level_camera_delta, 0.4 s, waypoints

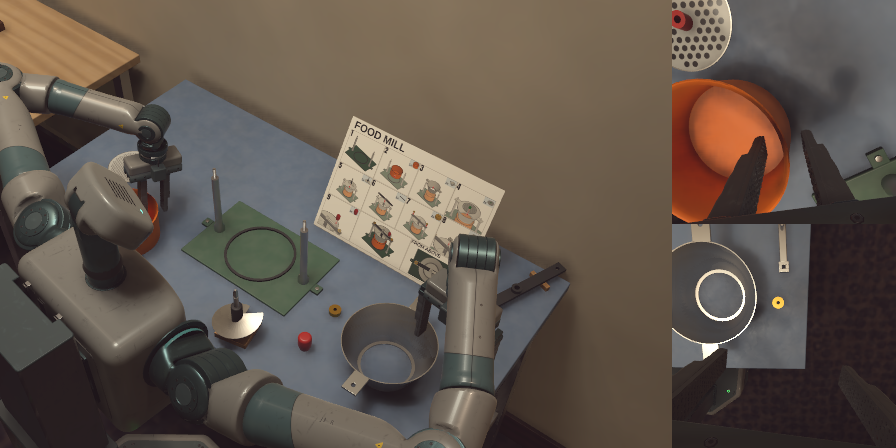R 259 1203 831, 0 100 0, 72 0 -70, 128. L -392 1432 1396, -9 99 -6, 85 11 51, 40. Base. Camera 1498, 3 73 69, 100 -4 0

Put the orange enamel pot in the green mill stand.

R500500500 L500501500501500500461 B500500500
